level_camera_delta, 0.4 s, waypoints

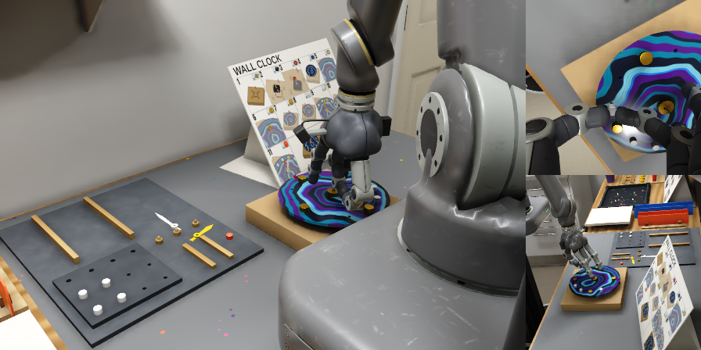R 145 425 761, -1 100 5, -22 -5 97, 5, tips 0 -16 158, 30 94 176, 0 12 160, -30 95 177. Base. Camera 529, 0 44 90, 100 1 0

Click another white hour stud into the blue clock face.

R510505503500500499495t500503498i500500500m500494497r500500500 B500500500
